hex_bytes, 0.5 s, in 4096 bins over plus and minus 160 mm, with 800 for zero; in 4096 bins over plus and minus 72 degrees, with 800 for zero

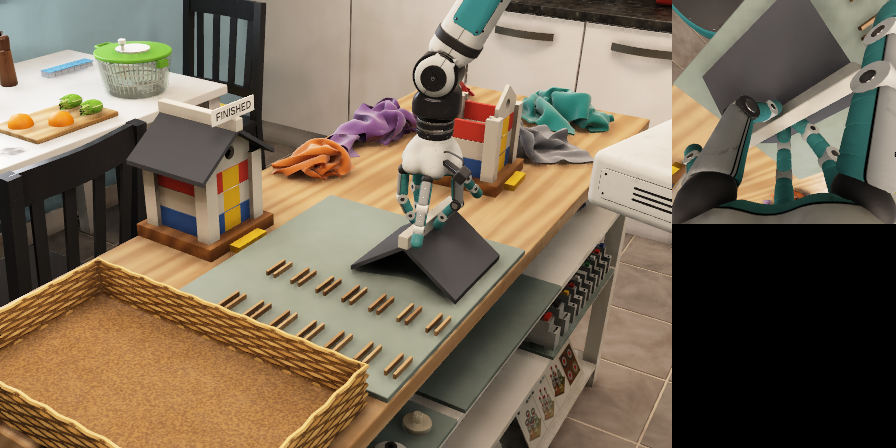R 164 597 1210, 0 100 0, -84 0 55, 18, tips 0 -18 148, 111 -36 131, 9 13 148, -10 13 147, -113 -37 129. Base. Camera 696, 1 45 89, 100 -1 0

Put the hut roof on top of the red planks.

7CB80F7368027FF80EFFF80096F6E876F83088374A6F07188A86FF724873828862800800800
